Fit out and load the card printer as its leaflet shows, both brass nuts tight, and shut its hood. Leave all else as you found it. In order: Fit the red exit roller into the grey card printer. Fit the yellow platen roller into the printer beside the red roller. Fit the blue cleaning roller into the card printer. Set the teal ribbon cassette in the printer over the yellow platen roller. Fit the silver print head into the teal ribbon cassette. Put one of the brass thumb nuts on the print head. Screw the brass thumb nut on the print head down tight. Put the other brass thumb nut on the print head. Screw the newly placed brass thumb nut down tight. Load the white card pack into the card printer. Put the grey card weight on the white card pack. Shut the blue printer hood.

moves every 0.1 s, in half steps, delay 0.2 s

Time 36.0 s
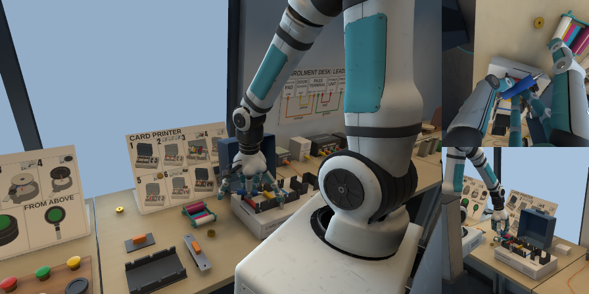C522 R526604418507599511520488597015t500484647i590471645m509513646r491513646l410471645e554464354

R597490572511582502500
R600506570510572499500
R596528562506554494500
R586544552503536490500
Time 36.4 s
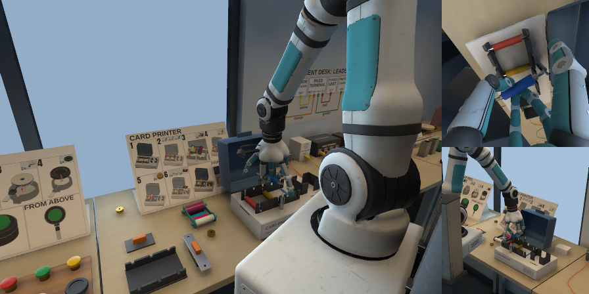C522 R547601433511599513573483566015t500484647i589471645m509512646r491512646l410471645e558464357

R563550536501520491500
R539544521500510493500
R518526509
hold
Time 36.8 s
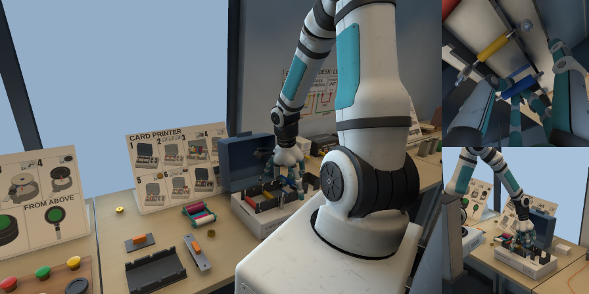C522 R563610442518598510586479546015t500484647i589471645m509512646r491512646l410471645e559468372

hold
Rm499493497r500493497
hold
R500500500
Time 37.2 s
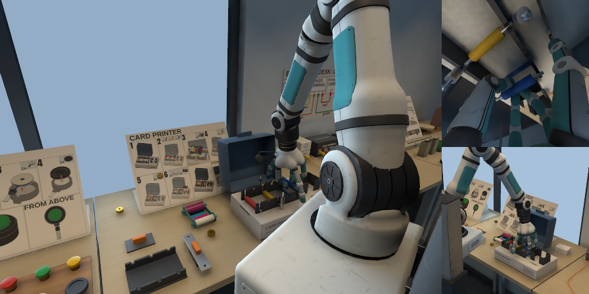C522 R564612443520597510586478546015t500484647i589471645m509512646r491512646l410471645e558469376

R500502500501498498500
R502506501503496499500
R503510499
R503514499
R500518500
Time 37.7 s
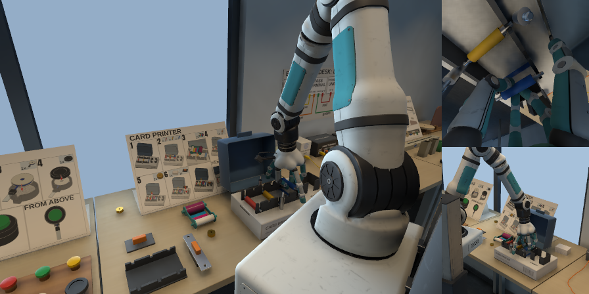C522 R564613443520597511585477547015t500484647i589471645m509512646r491512646l410471645e558470376

R500522500
R501524498
R501522498
R501516498
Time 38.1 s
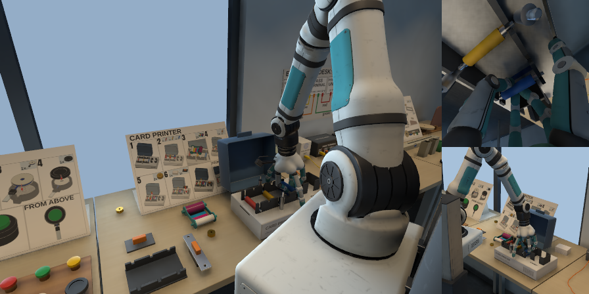C522 R564617443520597512585477547015t500484647i589471645m509512646r491512646l410471645e558471380

hold
hold
hold
R502488501
